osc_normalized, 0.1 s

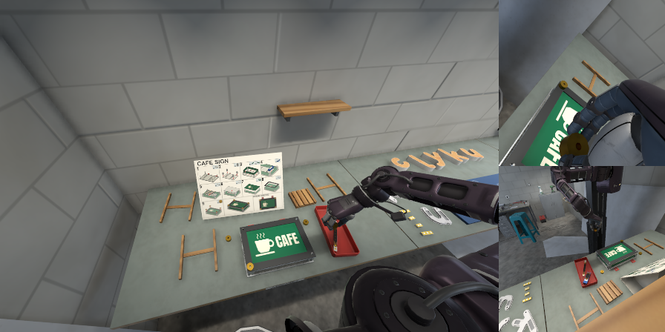R 251 -410 1098, 1 0 -100, 34 94 1, 18, tips 13 22 105, 20 52 105, 5 53 106, -8 36 47, -18 35 43. Base. Head -28 42. Camera 123 -43 1605, 66 -34 -67, -47 -89 0

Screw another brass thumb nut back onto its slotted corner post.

[0.007, 0.015, -0.136, -0.004, 0.002, 0.144, 0.91, 0.000, 0.000, 0.000, 0.000, 0.000, 0.000, 0.000, 0.000, 0.000, 0.000, 0.000, 0.000, 0.000, 0.000, 0.000, 0.000, 0.000, 0.000, 0.000, 0.000]
